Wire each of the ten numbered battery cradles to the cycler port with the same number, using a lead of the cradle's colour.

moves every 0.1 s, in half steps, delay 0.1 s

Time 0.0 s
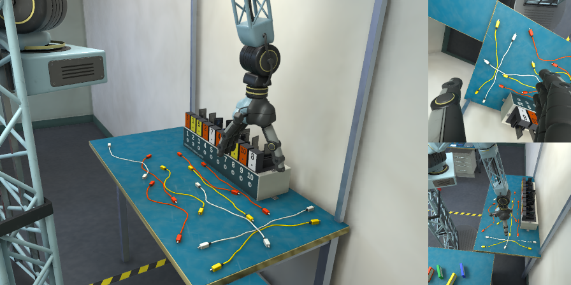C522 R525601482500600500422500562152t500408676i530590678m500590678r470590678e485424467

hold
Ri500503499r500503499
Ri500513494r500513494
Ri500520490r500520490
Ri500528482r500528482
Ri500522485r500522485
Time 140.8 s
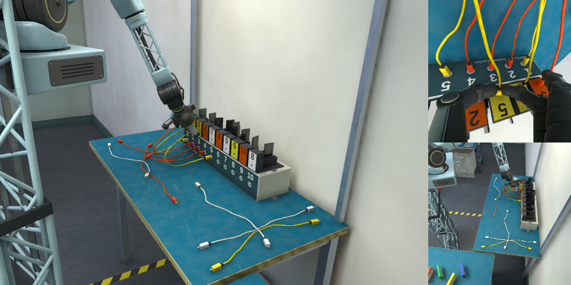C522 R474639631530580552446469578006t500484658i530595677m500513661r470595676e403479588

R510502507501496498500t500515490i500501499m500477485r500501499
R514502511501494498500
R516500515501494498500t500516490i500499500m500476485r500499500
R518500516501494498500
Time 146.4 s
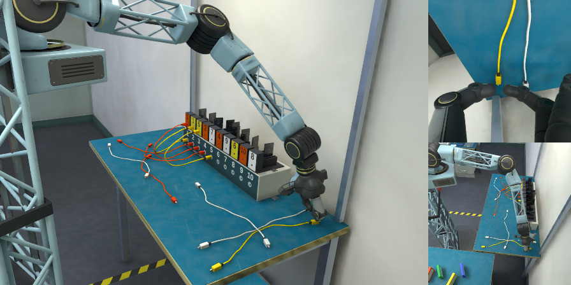C522 R583662502528595514476493597013t500481658i530625657m500517660r470624657e488519537

hold
R499498502
R498502499501500498500
R498506499505498494500
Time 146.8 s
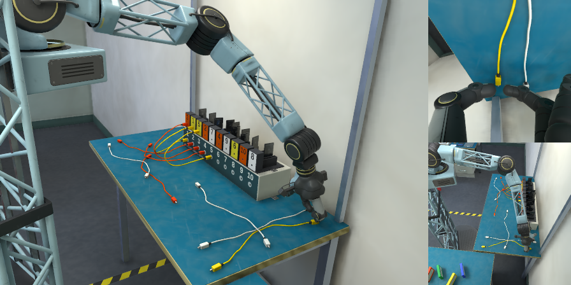C522 R583662503528595514476493597013t500481658i530625657m500517660r470624657e488520537

R497510498510496487500
R494512498513494482500
R494516495516494479500
R494522495516494479500
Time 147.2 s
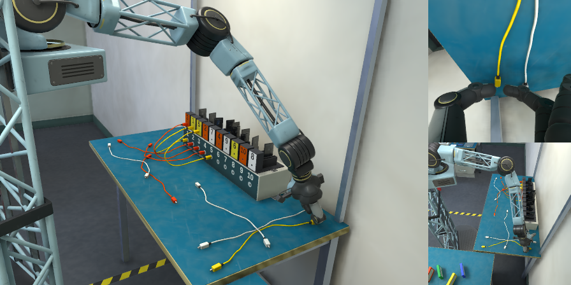C522 R582664503536591522472488595013t500481658i530625657m500517660r470624657e489520536

R495528494513494482500
R498528496508496489500
R501524498505498494500t500502500m500498500
R499516502t500505500m500495500
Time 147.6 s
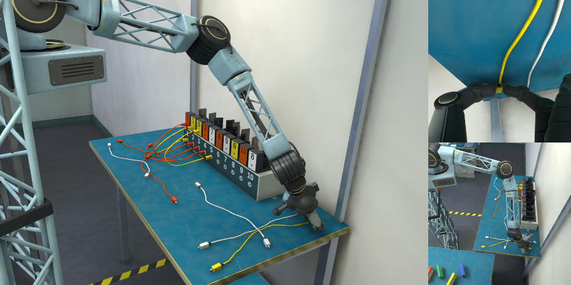C522 R582670502545584530468484593013t500481658i530625657m500517660r470624657e489528533

hold
R499502502m500495500
Rt500499500m500499499
Rt500503498i500498502m500492495r500497503
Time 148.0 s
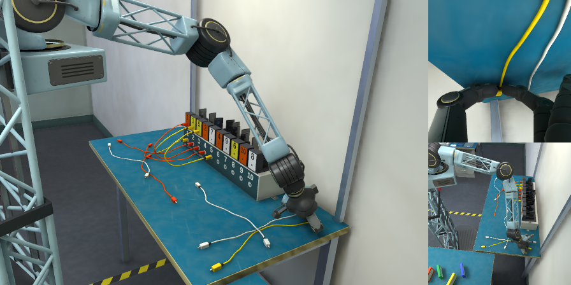C522 R581671502545584530467484593007t500484658i530625657m500514661r470624657e489529533

Rt500507496i500494505m500485491r500494505
Rt500510494i500491508m500481488r500493506
Ri500491507r500492506
R500498500i500492506r500492506
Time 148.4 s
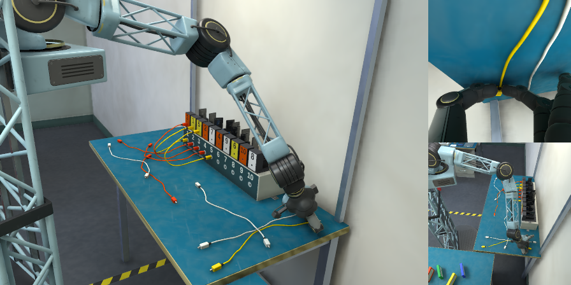C522 R581671502545584530467484593006t500484657i530618663m500514660r470619662e489529533

R500484500t500510495i500492506m500482489r500492506
R497464500t500508496i500492505m500484491r500492505
R491442498498500503500t500505497i500492505m500490494r500492505e494456525
R482430494496500505500t500504497m500492496r500492505
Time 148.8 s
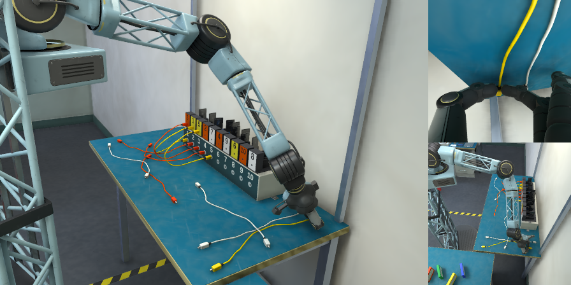C522 R581666502545584530467484593006t500484658i530608670m500513660r470609669e489526534

R473412490494498505500t500505497i500494504r500492505
R462402487491498508500t500506496i500494503m500491495r500492505
R456394485492496511500t500507496i500496502m500489494r500493504
R455392484490496513500t500508495m500488493
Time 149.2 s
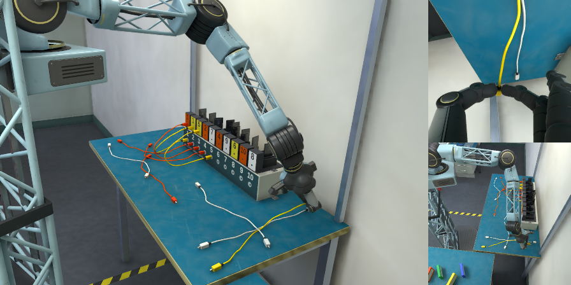C522 R575648500541587526467487594006t500483658i530601674m500513660r470600674e486511541

R455390484490496513500t500509494i500497501m500486492r500498501e474410531
R452392484490496513500t500510494m500485491
R450392483489496512500i500497501r500499500
R449394482490496510500i500497501
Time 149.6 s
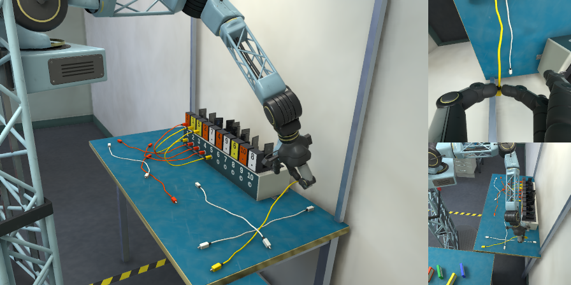C522 R564623496533592521465491593006t500483658i530597675m500513660r470597676e480488549

R450394480493496510500i500497501r500499500e463414520
R447396481493496510500r500498500
R446396482494496508500
R444394481495496506500
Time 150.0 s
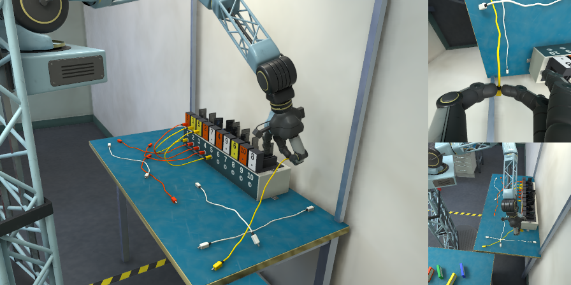C522 R554605493528594518463494593006t500483658i530595676m500513660r470595676e474475552

R443396480496494505500e457420508
R441398479498494503500e454422505
R439402482498494503500e450422503
R435402484499494502500e447418498
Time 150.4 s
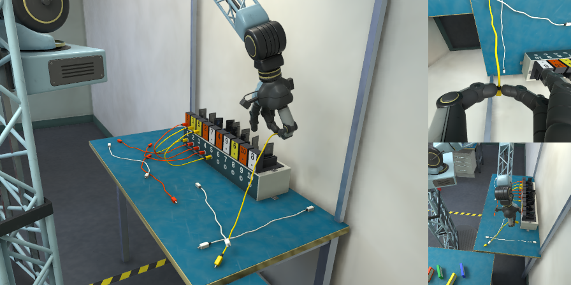C522 R543584489526595517459495591006t500483658i530594676m500513660r470594676e465458553

R432404491500494503500e439418502
R428410506500494503500e429422505
R428436536499492502500e415436517
R428464566499490502500e406456529
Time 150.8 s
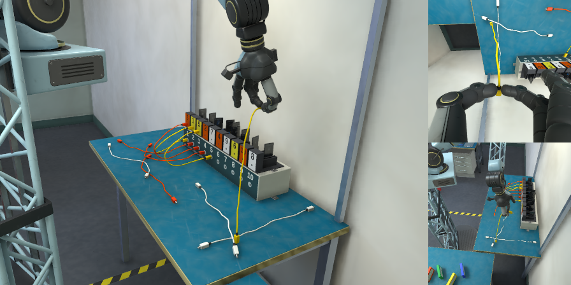C522 R529565488525595518455495589006t500483658i530594676m500513660r470594676e452441554

R431494586499492502500e406478539
R433514593499494502500m500486492e409492542
R432530591t500507495m500490495r500500501e413502543
R428536586502496501500t500505496i500499501m500494497r500499501e416506539
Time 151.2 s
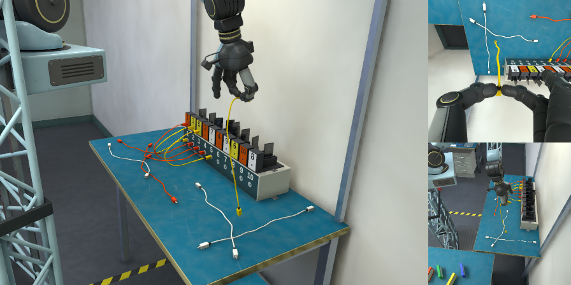C522 R515565506523595519451495587006t500483658i530594676m500513660r470594676e433435561

R428542583502496501500m500493497e420512537
R429546579t500505497m500494497r500499500e421518536
R431552579
R431554576500498500500t500505497i500501499m500491495r500501499
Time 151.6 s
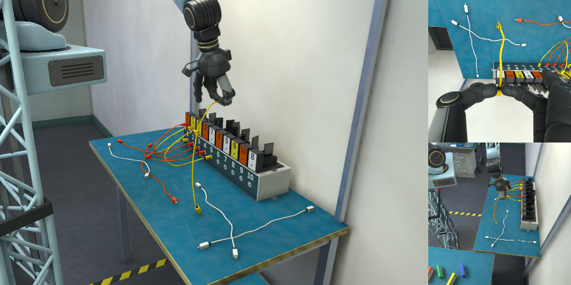C522 R500574523523595519449495586006t500484657i530594677m500513661r470593677e416437569

R433556577t500506496m500490494e426530532
R434560575500498500500t500507496m500488494e426538532
R438566576t500508495m500487492e432544531
R445570577t500509495m500485492e438548529
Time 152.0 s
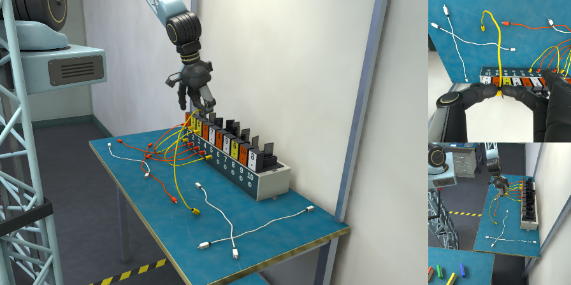C522 R486586539523596519448495586006t500484657i530595676m500513661r470594676e400443576

R454574575502498501500m500485491e446556529
R461580573t500510495m500484491
R469584574500498500500t500510494
R478588573e471572526
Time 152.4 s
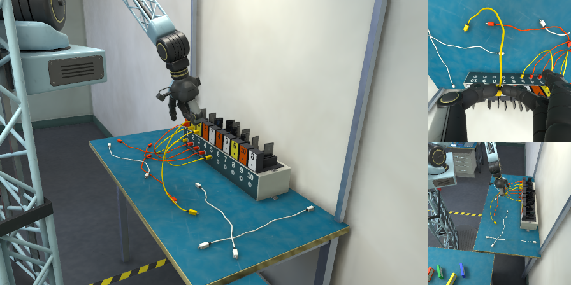C522 R476604556522596519448495585006t500484658i530595676m500513661r470594676e387458583

R486592569e478578526
R490594567503498500500e488582523
R497596565506498499500e494586521
R503596562508500499500e496596519
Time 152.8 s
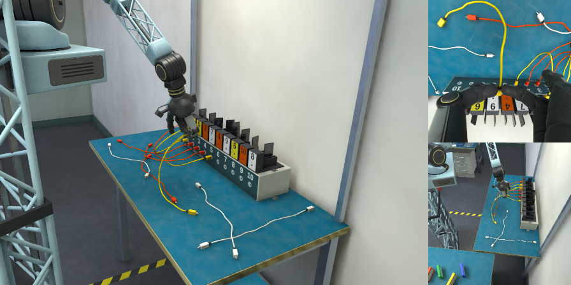C522 R474621569522596520447495585006t500484658i530595676m500513661r470594676e384470587

R509598559512500497500e500606517
R517600555519500494500e506612515
R528598543530498493500e543610509
R539592531537496490500e579596504
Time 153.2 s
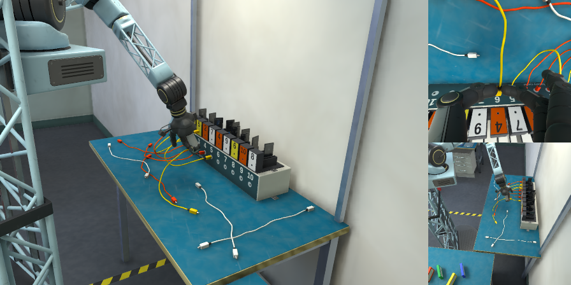C522 R476642581524593529448488584006t500484658i530595676m500513661r470594676e384490590

R544578521537496490500
R542564517532496491500
R533548512523496492500
R529532512515498496500
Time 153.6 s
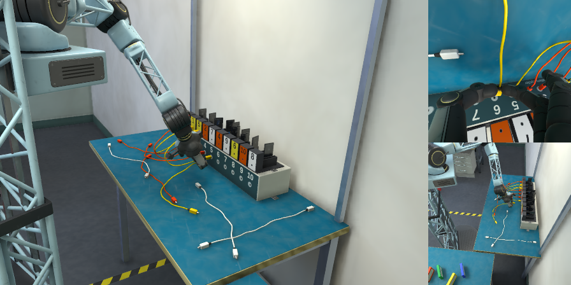C522 R483657586528582549445472579006t500484658i530595676m500513661r470594676e397510590

R518516506
R509504502t500509495i500499500m500486492
R500500500501500498500t500506497i500499501m500490495r500499501
R500498500t500505497m500492495
